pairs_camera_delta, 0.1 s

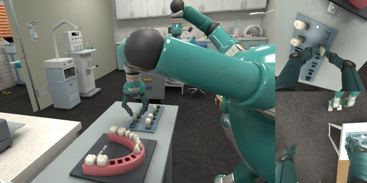R 218 -223 994, 6 94 34, -30 34 -89, 126, tips 0 -75 146, 12 74 147, -12 74 147. L -9 92 767, 5 94 34, -100 6 -1, 23, tips 0 18 146, 12 -13 147, -12 -31 146. Base. Camera 391, -6 -94 -34

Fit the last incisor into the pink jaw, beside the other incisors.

R: index index_x=+0 index_y=+0 index_z=+0 middle middle_x=+0 middle_y=+0 middle_z=+0 | L: position x=-2 y=-13 z=-5 grip=-2 thumb thumb_x=+0 thumb_y=-2 thumb_z=+0 index index_x=+0 index_y=+2 index_z=+0 middle middle_x=+0 middle_y=+0 middle_z=+0
